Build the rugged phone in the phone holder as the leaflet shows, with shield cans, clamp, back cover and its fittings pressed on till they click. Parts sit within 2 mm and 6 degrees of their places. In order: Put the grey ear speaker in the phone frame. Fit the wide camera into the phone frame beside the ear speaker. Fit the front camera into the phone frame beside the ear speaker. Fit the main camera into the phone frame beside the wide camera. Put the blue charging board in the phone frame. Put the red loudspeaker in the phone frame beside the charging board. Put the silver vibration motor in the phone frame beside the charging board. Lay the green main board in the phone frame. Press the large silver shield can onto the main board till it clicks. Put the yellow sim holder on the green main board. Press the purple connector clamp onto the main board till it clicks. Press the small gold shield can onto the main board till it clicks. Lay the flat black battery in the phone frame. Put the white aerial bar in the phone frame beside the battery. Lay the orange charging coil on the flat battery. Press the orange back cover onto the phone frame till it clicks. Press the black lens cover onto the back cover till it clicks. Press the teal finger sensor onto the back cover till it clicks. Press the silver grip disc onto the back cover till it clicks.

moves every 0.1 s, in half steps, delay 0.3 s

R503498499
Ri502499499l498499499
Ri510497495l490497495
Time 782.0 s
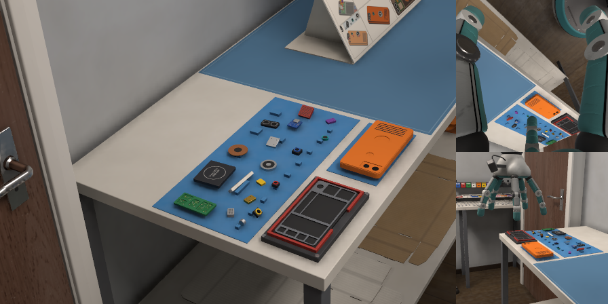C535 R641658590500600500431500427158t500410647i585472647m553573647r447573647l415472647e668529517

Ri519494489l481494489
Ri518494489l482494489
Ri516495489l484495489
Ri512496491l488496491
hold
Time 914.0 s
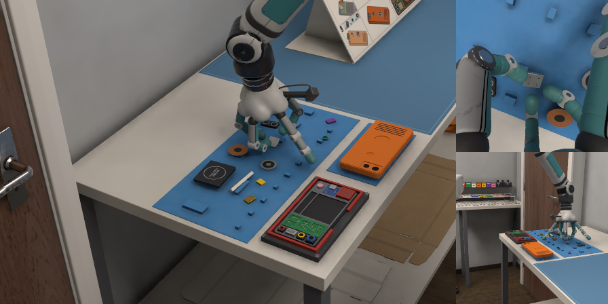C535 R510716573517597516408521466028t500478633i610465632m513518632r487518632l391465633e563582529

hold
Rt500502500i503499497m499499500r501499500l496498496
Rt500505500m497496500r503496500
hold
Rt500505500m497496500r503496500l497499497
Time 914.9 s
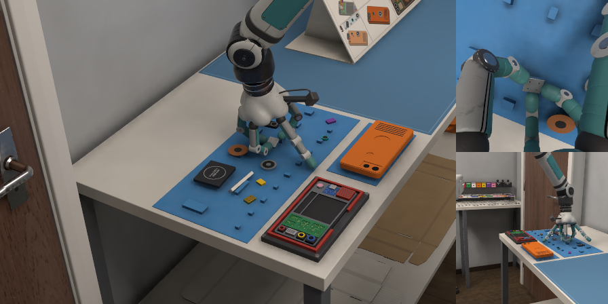C535 R510718573517597517408521466022t500481634i609465632m512516634r489516634l390464631e563584529

R503498499
R503492499
R501484498l498499498
R499476497
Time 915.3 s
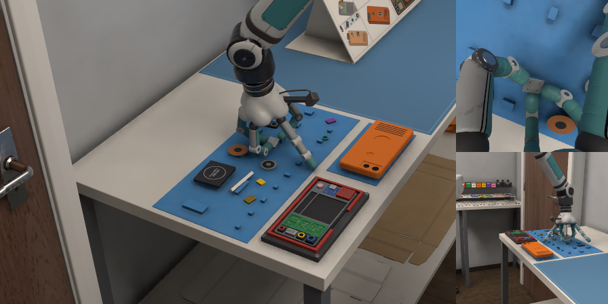C535 R510718573517597517408521466022t500481632i609464632m512516633r488516633l392465634e563584529

R497472497
R499480497
Ri500501500
hold
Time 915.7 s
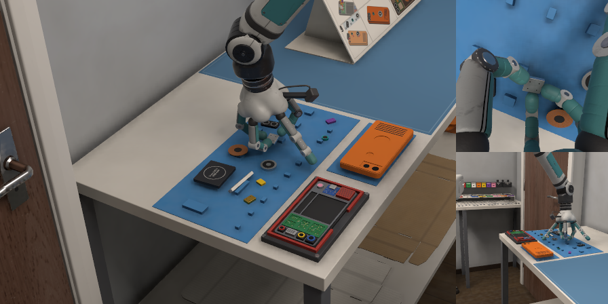C535 R509715572517597517408521466022t500481632i610464632m512516633r488516633l394465635e563582529

hold
R505492489499500502500
R508486473497500501500
R515482452497500503500
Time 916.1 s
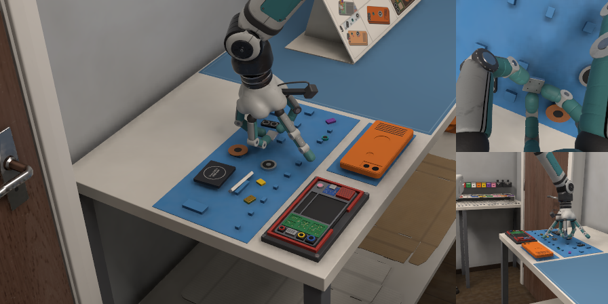C535 R509713572517597517408522466022t500481632i608465634m512516633r488516633l394465635e563580528

R519486434494500504500
R523488416492500503500
R525490402492500503500
R527492392491500505500
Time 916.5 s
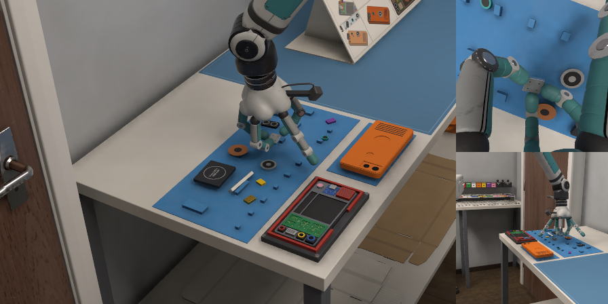C535 R511711564515598515408519466022t500481632i607466635m512516633r488516633l394465635e564576526

R530494386491502505500
R533496383489500504500
R532498385489500504500
R530500391489500504500
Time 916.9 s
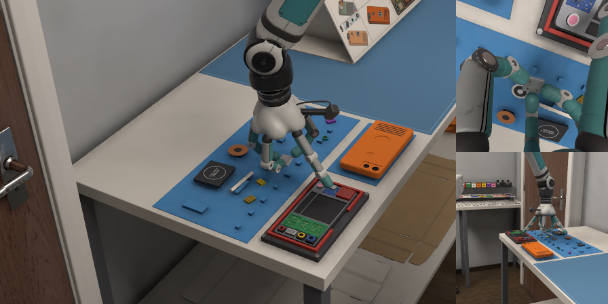C535 R516709542512599509407514465022t500481632i607466635m512516633r488516633l394465635e565566517

R528502396491500505500
R524502410491500505500
R521504426492500503500
R514506449495500502500
